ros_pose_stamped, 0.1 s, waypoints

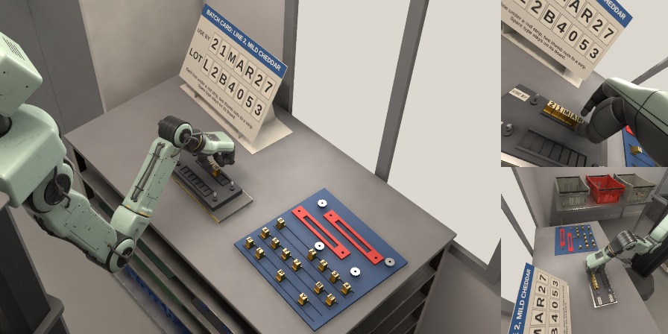R 620 -108 857, 2 -1 -100, 86 -50 2, 8, tips 20 37 149, 21 76 150, 8 52 83, -13 50 74. Camera -517 -743 2249, 62 28 -73, 42 -91 0
pose: {position: {x: 0.6200, y: -0.1081, z: 0.8574}, orientation: {x: 0.867, y: 0.498, z: 0.006, w: 0.011}}
gripper: {position: 0.0080}
thumb: {thumb_x: 0.0199, thumb_y: 0.0369, thumb_z: 0.1487}
index: {index_x: 0.0208, index_y: 0.0759, index_z: 0.1502}
middle: {middle_x: 0.0082, middle_y: 0.0521, middle_z: 0.0835}
ring: {ring_x: -0.0134, ring_y: 0.0500, ring_z: 0.0744}

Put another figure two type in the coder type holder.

pose: {position: {x: 0.6163, y: -0.1157, z: 0.8692}, orientation: {x: 0.867, y: 0.498, z: 0.006, w: 0.010}}
gripper: {position: 0.0089}
thumb: {thumb_x: 0.0201, thumb_y: 0.0377, thumb_z: 0.1487}
index: {index_x: 0.0207, index_y: 0.0757, index_z: 0.1501}
middle: {middle_x: 0.0082, middle_y: 0.0522, middle_z: 0.0842}
ring: {ring_x: -0.0134, ring_y: 0.0494, ring_z: 0.0786}
